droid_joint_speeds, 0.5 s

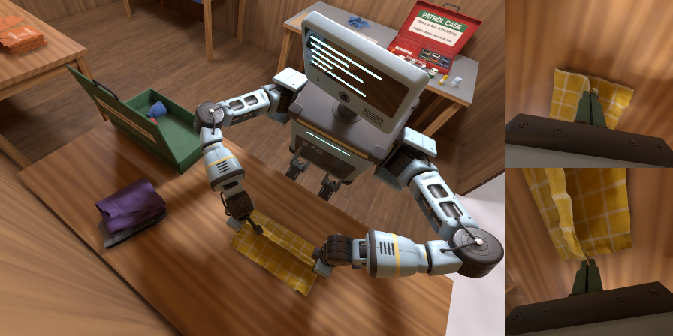R joints 122 25 -107 91 106 -80 -30, 488 -113 80, -21 0 -98, 98 4 -21, 2. L joints 133 39 -122 111 -82 68 161, 451 198 70, -7 1 -100, 99 9 -6, 2. Torso joints 407. Base. Camera 822 49 941, -53 -26 -81, -57 81 11

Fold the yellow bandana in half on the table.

[-0.13, -0.21, -0.02, -0.55, 0.15, -0.12, -0.36, 1.00, -0.10, -0.11, -0.02, -0.30, 0.12, -0.02, -0.05, 1.00, -0.001, 0.000, 0.000, 0.000]
